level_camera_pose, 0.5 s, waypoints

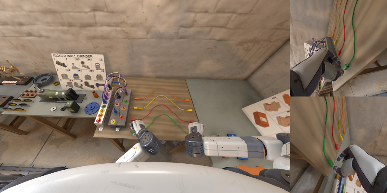R 326 613 197, 64 77 -1, 4 -2 100, 10, tips 15 29 124, 15 65 125, 6 43 75, -10 40 66, -21 39 59. L -69 612 211, -56 83 4, -4 2 -100, 10, tips 15 -29 124, 15 -64 126, 6 -44 74, -10 -40 66, -21 -39 60. Base. Head 0 52. Camera 655, 0 78 62, 100 0 0
R582653299564577499504498600010t500500500i500500500m500500500r500500500l500500500 L483653303444583504496502400010t500500500i500500500m500500500r500500500l500500500 B500500500 E500500

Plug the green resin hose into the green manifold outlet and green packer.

R582660299565576499504498600011r500500499l501500500 L483660303444583504495502400011t499500500m500500499r500499499 E499500
